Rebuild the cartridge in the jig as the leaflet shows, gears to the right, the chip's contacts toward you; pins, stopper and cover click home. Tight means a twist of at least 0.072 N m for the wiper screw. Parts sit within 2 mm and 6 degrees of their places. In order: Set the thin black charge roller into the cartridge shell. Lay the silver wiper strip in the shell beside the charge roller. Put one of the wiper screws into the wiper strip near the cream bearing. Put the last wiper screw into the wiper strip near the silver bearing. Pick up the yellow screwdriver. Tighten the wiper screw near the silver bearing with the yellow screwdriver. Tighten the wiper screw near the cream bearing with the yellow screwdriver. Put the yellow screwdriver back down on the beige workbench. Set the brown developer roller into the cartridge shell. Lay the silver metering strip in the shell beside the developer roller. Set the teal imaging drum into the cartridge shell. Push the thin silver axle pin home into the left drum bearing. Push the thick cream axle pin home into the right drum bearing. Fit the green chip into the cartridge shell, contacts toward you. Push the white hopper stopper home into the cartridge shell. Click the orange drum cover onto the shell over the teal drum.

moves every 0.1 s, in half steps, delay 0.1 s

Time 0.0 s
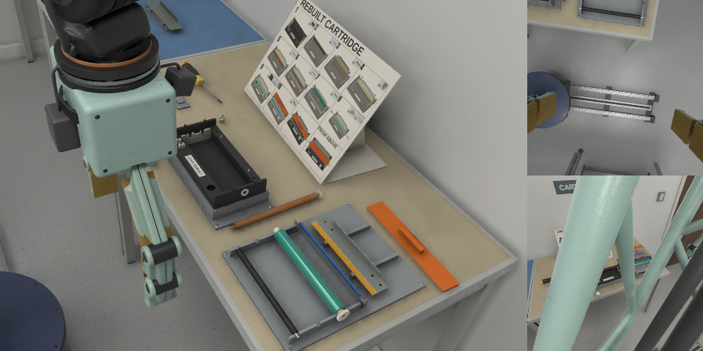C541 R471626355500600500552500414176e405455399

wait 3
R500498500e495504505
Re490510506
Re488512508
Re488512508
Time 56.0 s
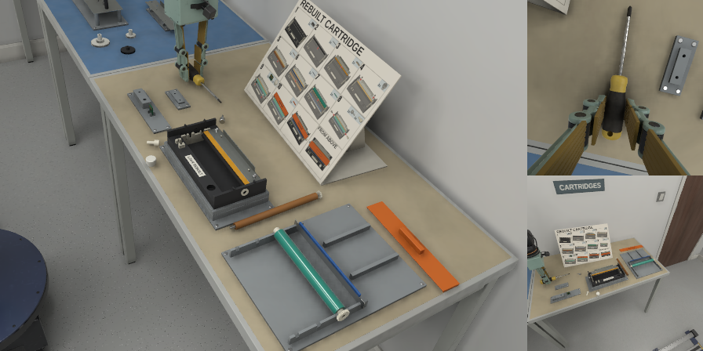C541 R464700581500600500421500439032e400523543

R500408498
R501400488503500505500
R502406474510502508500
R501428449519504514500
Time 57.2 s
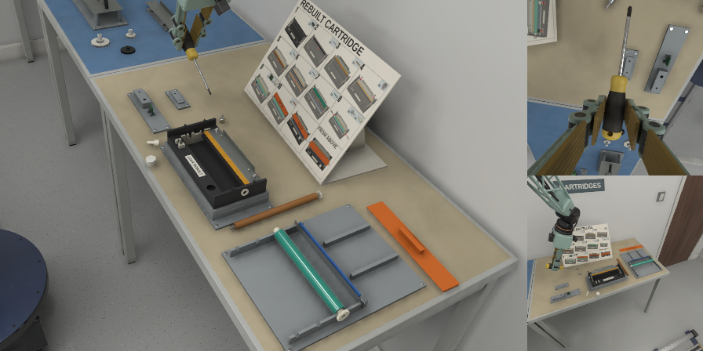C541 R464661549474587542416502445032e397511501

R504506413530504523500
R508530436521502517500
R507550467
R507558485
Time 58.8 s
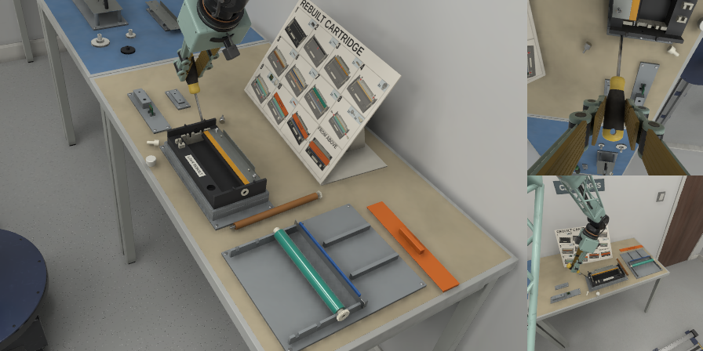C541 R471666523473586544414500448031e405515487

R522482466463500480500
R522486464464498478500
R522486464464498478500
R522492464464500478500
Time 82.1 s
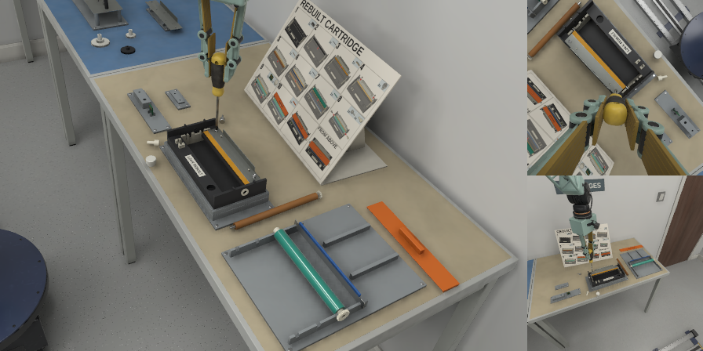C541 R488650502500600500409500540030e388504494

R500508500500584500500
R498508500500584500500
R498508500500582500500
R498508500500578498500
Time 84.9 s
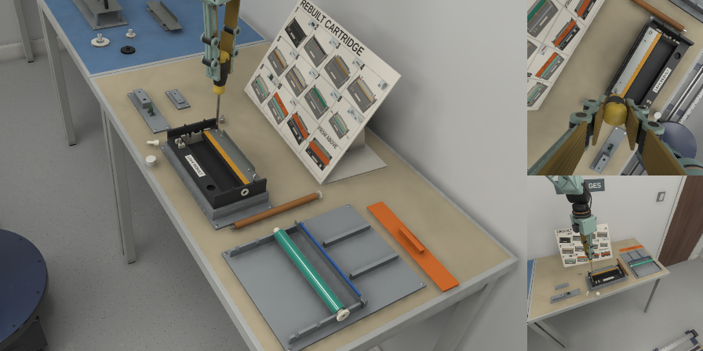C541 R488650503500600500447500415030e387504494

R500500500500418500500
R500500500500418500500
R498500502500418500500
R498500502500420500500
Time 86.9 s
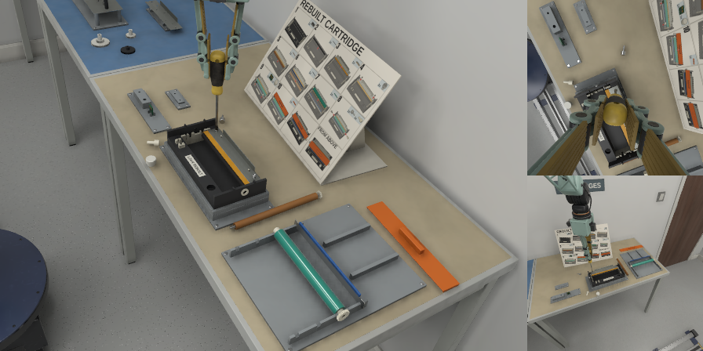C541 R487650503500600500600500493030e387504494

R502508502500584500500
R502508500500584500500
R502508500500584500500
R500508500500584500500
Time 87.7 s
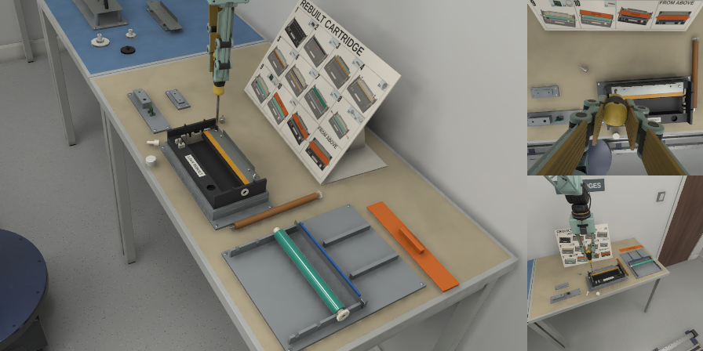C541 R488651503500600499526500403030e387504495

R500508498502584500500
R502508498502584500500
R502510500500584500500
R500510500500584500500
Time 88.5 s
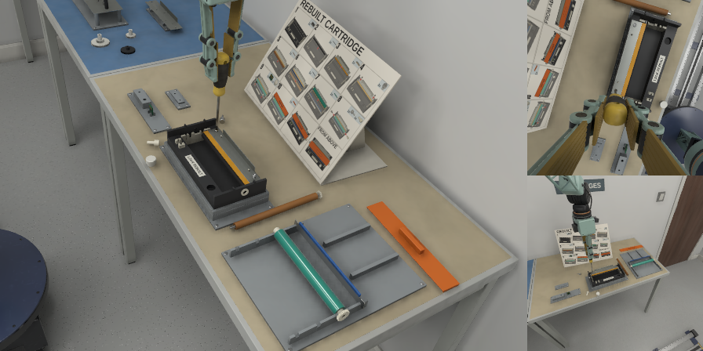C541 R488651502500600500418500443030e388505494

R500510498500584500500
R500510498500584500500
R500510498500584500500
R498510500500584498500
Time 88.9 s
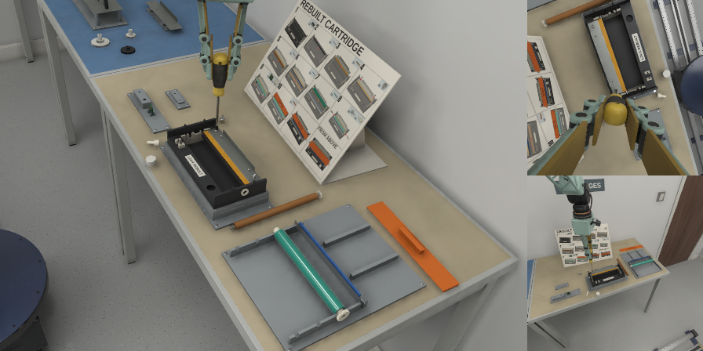C541 R488651502499600500400499501030e388505494

R498510498500584498500
R498510500500584498500
R500510500500584500500
R500510500500584500500
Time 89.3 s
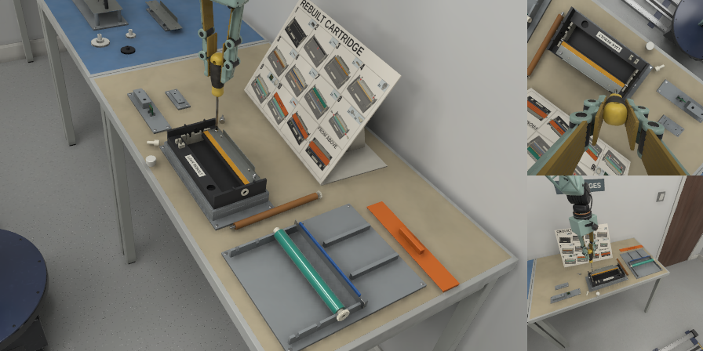C541 R488651502500600500419500559030e387504494

R498510500500584500500
R498510500500584498500
R498510500500568498500
R500510500500536500500
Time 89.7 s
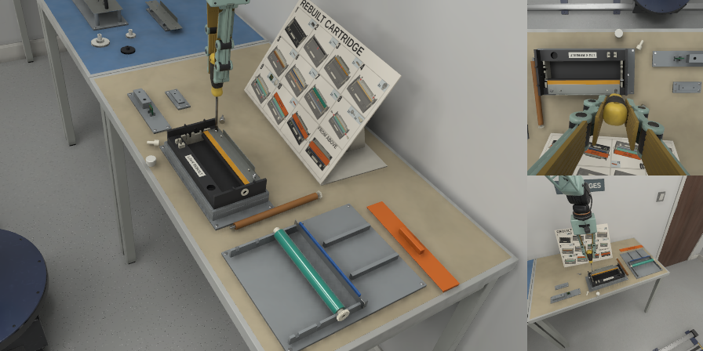C541 R487651502500600500467500594030e387504494

hold
hold
R500502500500500500500
R500496500500492500500
R500494500500464500500
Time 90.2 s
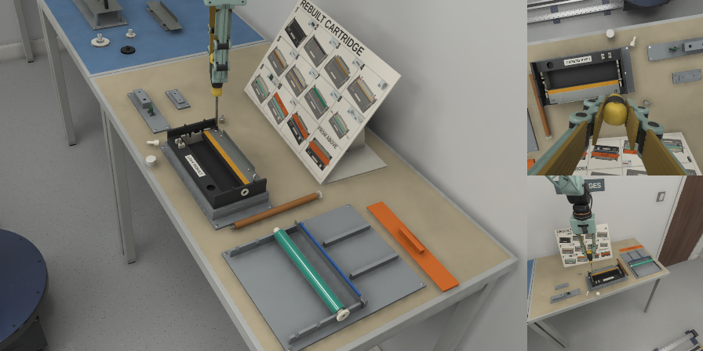C541 R487651502500600500475500597030e387504494

R502494500500434500500
R502498500500420500500
R502500500500420500500
R502500500500420500500
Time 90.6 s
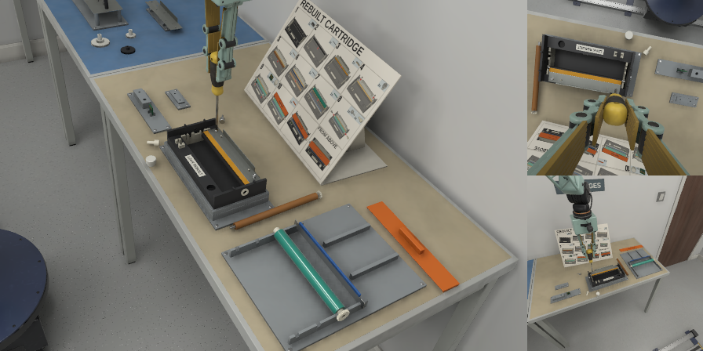C541 R487650502500600500438500578030e387504494

R502500500500420500500
R502500500500418500500
R502498500500418500500
R502500502500418500500
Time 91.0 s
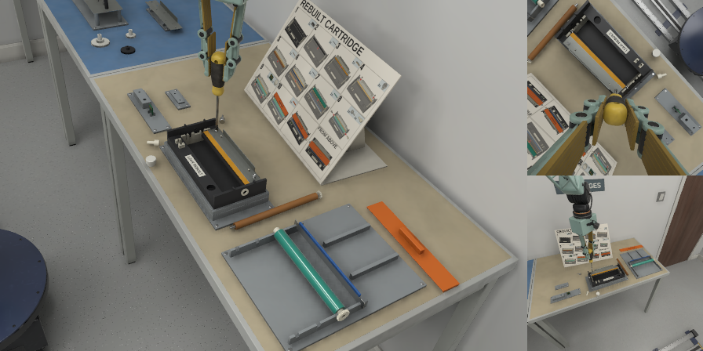C541 R488650502500600500404500529030e387504494

R500500502500420500500
R500500502500420500500
R500498502500420500500
R500500502500418500500
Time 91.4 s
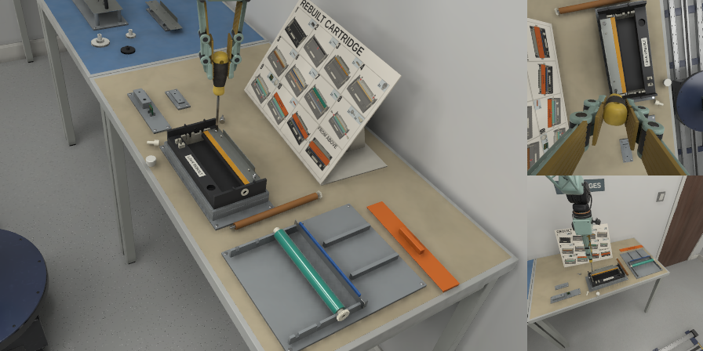C541 R488650502500600500405500469030e387504494

R500500502500418500500
R500500502500418500500
R500500502500420500500
R500500500500420500500
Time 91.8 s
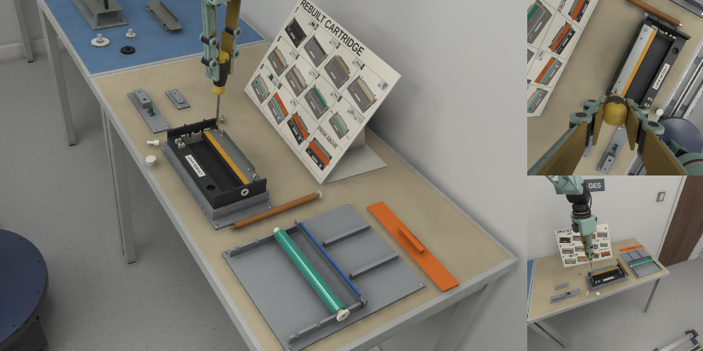C541 R488650503500600500441500419030e387504495

R498500500500418500500
R498498502500418500500
R498498502500420500500
R500500500500420500500
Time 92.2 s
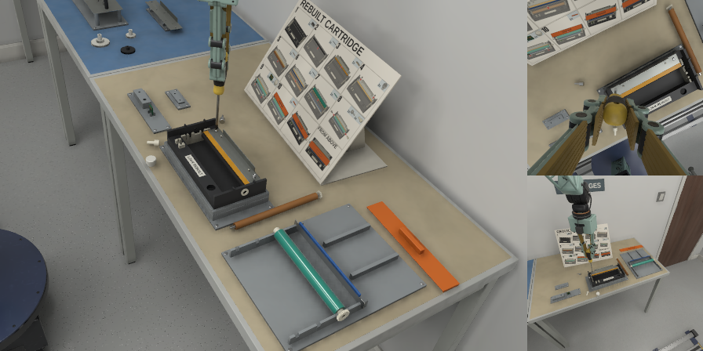C541 R488650503500600500498500400030e387504495

R498500500500418500500
R498500500500418500500
R498500500500420500500
R500500500500418500500
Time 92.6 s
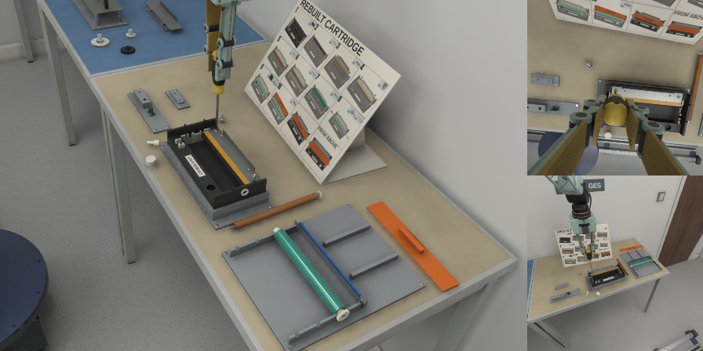C541 R487650503500600500555500417030e387504495

R498500500500418500500
R498498500500418500500
R498500500500420500500
R498500498500420500500
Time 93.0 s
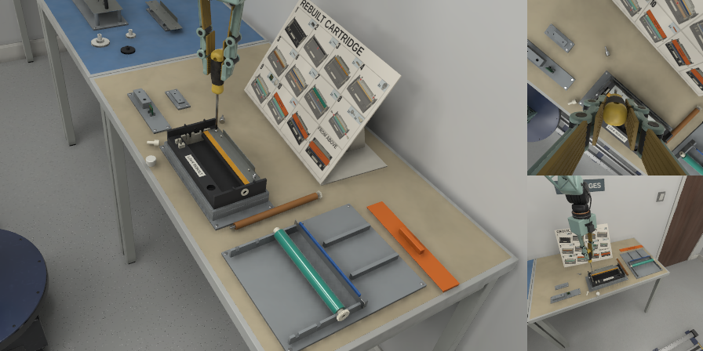C541 R487650503500600500593500464030e387504495

R498500498500420500500
R500502498500428500500
R500508500500458500500
R500514500500498500500
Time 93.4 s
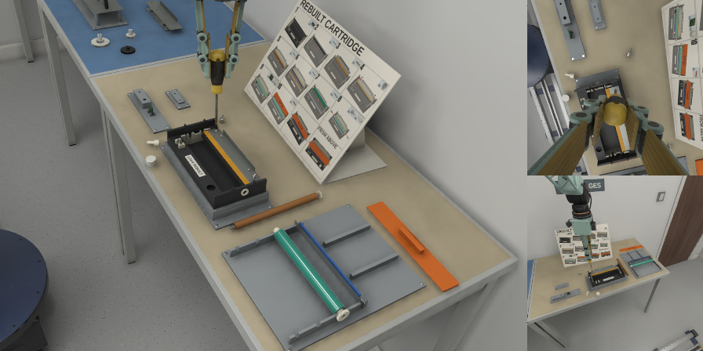C541 R487650503500600500598500521030e387504494

R500510502500540500500
R500510502500570500500
R502510502500582500500
R500510500500584500500
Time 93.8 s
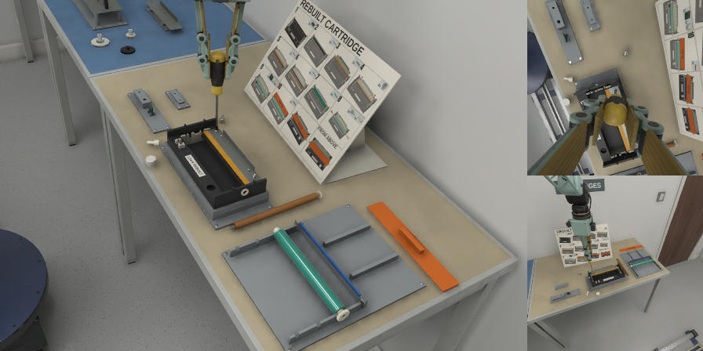C541 R487651503500600500600500500030e387504495

R502510500500584500500
R502510500500584500500
R502510500500584500500
R502510500500584500500
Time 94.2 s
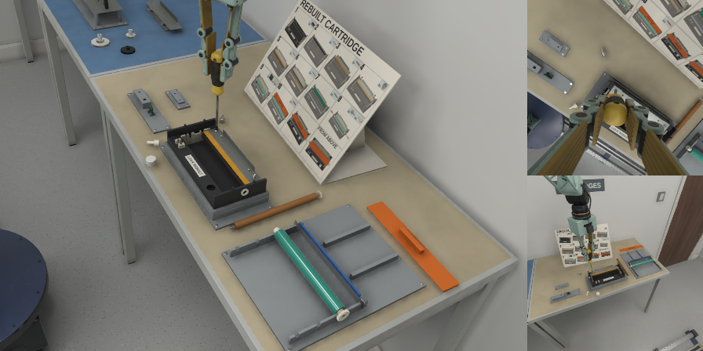C541 R487651503500600500582500442030e387504495

R500510500500584500500
R500510500500584500500
R502510500500584500500
R502510498500584500500
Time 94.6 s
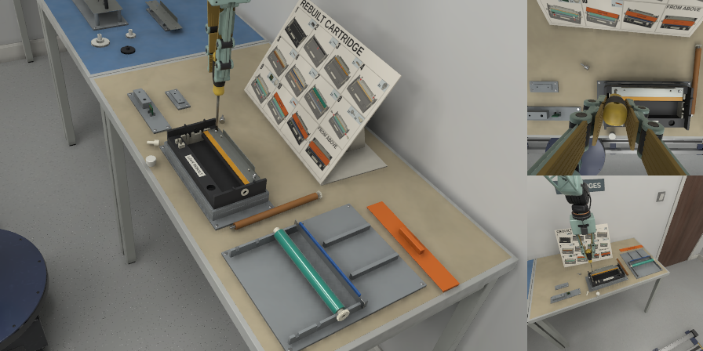C541 R487651503500600500534500406030e387504495

R502510498502584500500
R500510498502584500500
R500510500500584500500
R502510500500584500500
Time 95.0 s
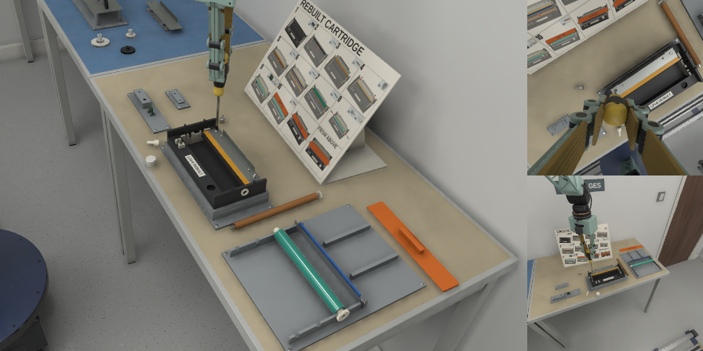C541 R488651503500600500473500404030e388504494

R500510498500584500500
R500510498502584500500
R500510498502584500500
R500510498500584500500
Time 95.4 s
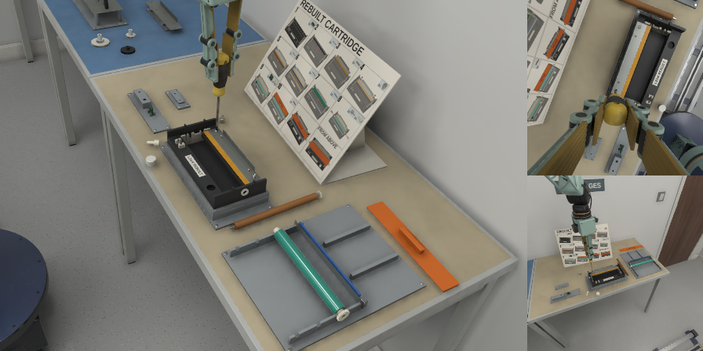C541 R488651502500600500422500437030e388505494

R500510500500584500500
R500510500500584500500
R498510498500584500500
R498510498502584500500
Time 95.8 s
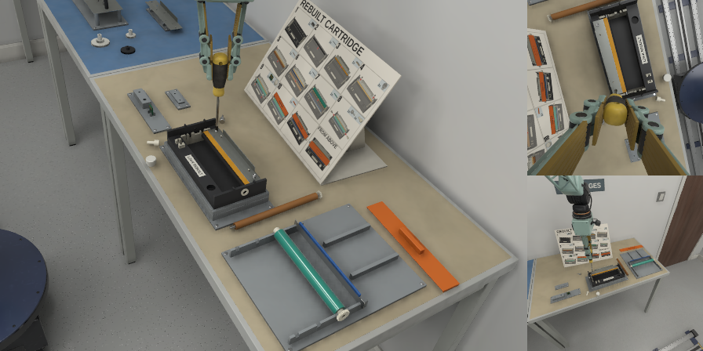C541 R488651502500600499400500494030e388505495

R498510498500584498500
R500510500500584500500
R500510500500584500500
R498510500500584500500
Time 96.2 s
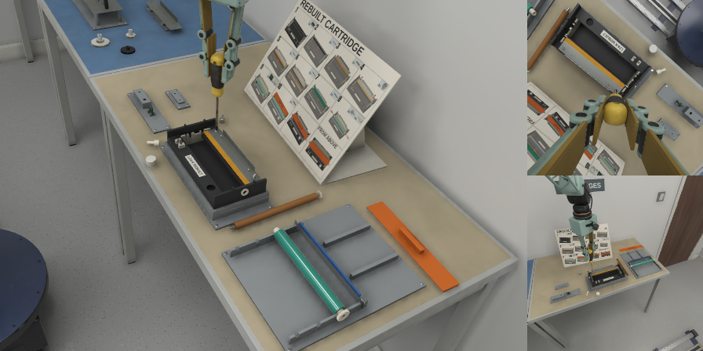C541 R488651502500600500415500553030e387504494

R498510500500584498500
R498510500500584500500
R500510500500568500500
R500510500500536500500
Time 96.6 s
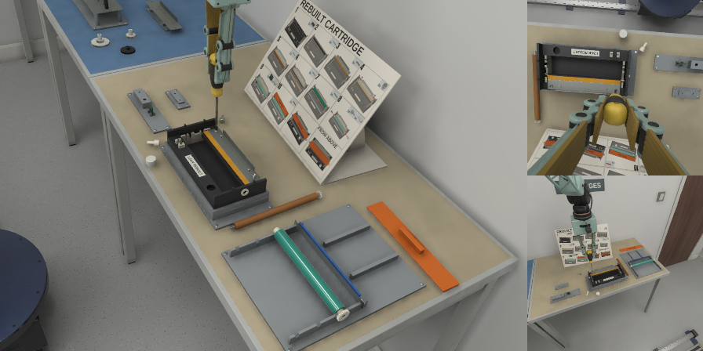C541 R487651502500600500461500592030e387504494

hold
hold
hold
R500502500
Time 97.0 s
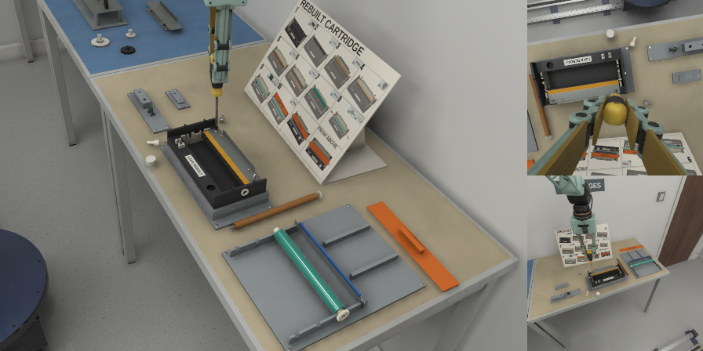C541 R487651502500600500475500597030e387504494

R500496500500492500500
R500494500500464500500
R500496500500436500500
R502500500500422500500
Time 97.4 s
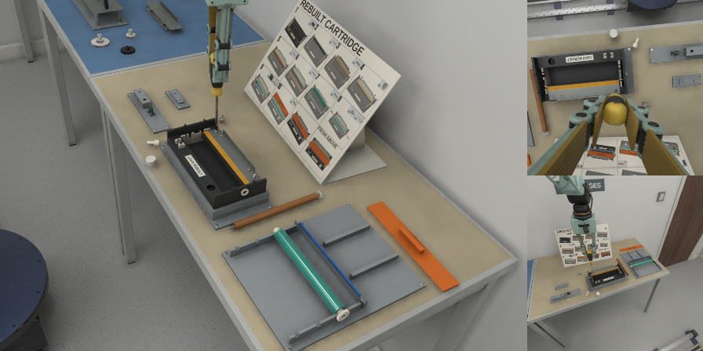C541 R487650502500600500464500593030e387504494

R502500500500420500500
R502498500500420500500
R502498502500420500500
R502500502500420500500
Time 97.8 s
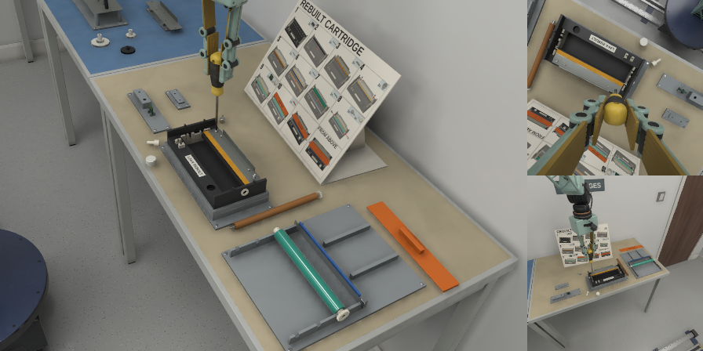C541 R488650502500600500418500557030e387504494

R502500500500420500500
R502500500500420500500
R500500500500420500500
R500500502500420500500
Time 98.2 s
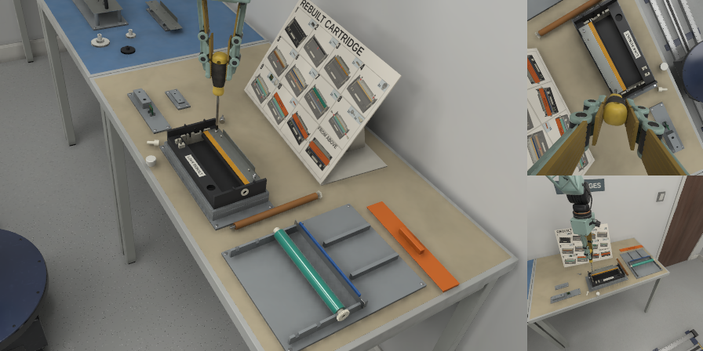C541 R488650502500600500400500500030e387504494

R500500502500420500500
R502500502500420500500
R500500502500420500500
R500498502500420500500
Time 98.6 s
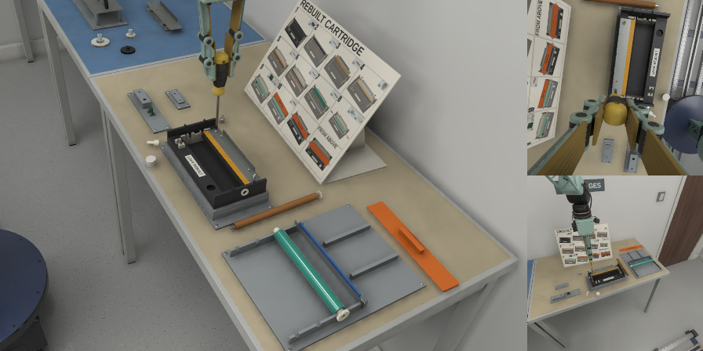C541 R488650503500600500418500443030e387504495

R500498502500420500500
R500500502500420500500
R500500502500420500500
R498500500500420500500
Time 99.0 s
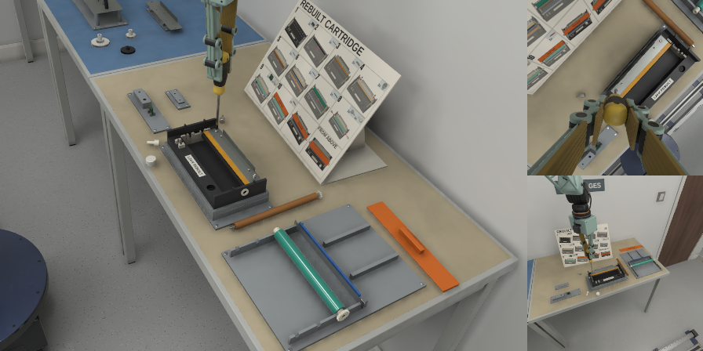C541 R488650503500600500465500406030e387504495

R498500500500420500500
R498502500500430500500
R500508502500460500500
R500512500500498500500
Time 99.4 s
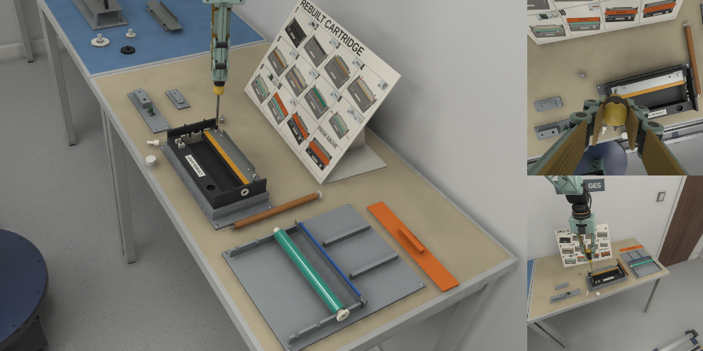C541 R487650503500600500521500402030e387504495

R502510500500540500500
R502510498502570500500
R502510498502584500500
R500510500500586500500
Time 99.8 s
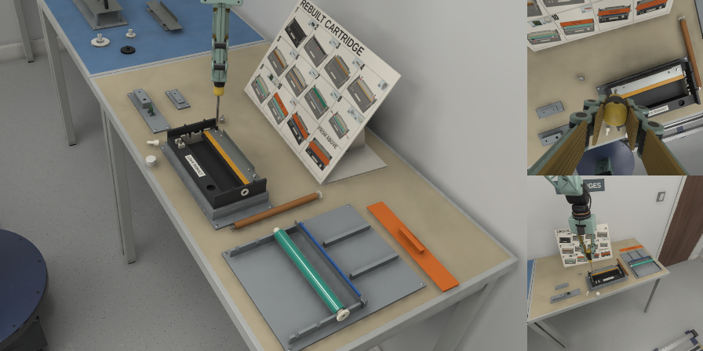C541 R488651503500600500500500400030e388505495

R500510500500586500500
R500510498500584500500
R500510498502584500500
R500510498502586500500
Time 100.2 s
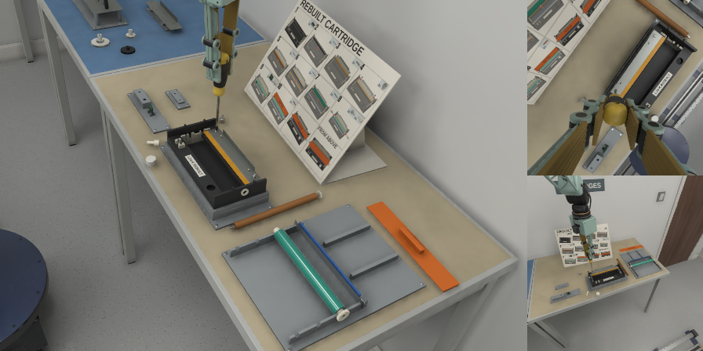C541 R488651503500600499441499419030e388505495

R500510498500586500500
R498510498500586500500
R498510500500586498500
R498510500500586498500
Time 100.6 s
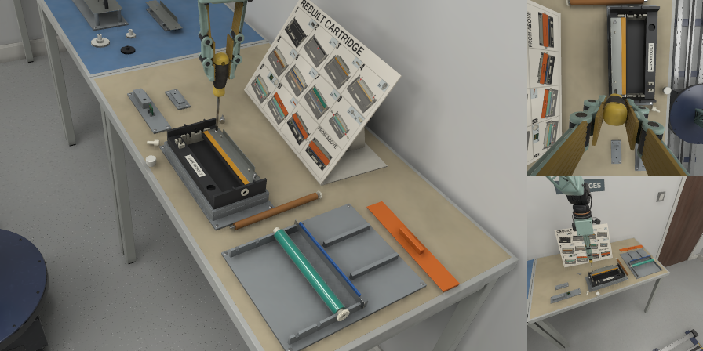C541 R488651502499600500405499469030e388505494

R500510498500586500500
R500510498502586500500
R498510498502586498500
R498510500500586498500
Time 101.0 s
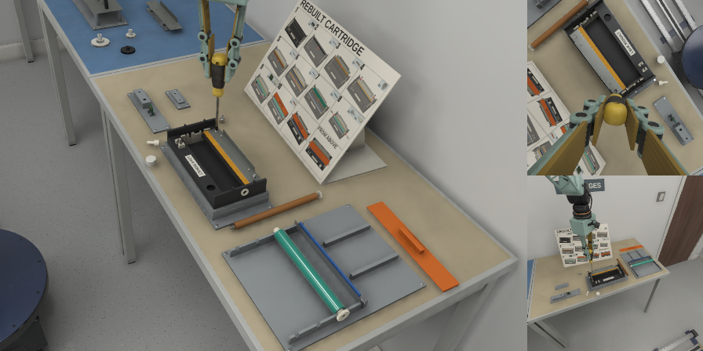C541 R488651502500600500405500530030e388505494

R498510500500586500500
R500510500500566500500
hold
R500510500500512500500
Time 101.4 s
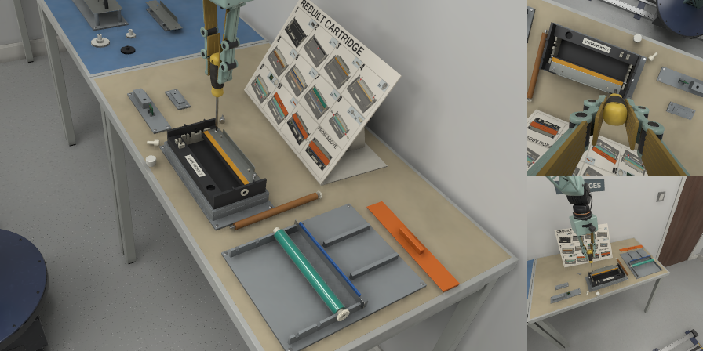C541 R487651502500600500434500575030e387504494

hold
hold
R500508500500504500500
R500498500500496500500
